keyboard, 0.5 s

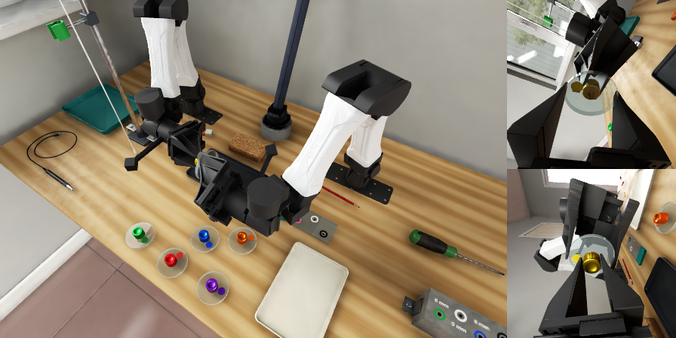R -126 455 397, 84 0 -54, -13 97 -21, 26. L -102 455 389, -84 1 54, 14 97 20, 69. Camera 634, 0 77 64, 100 1 0

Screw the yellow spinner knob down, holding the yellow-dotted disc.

R> f2 s2 i39 l26 x6 L> f1 s2 k40 j26 x10
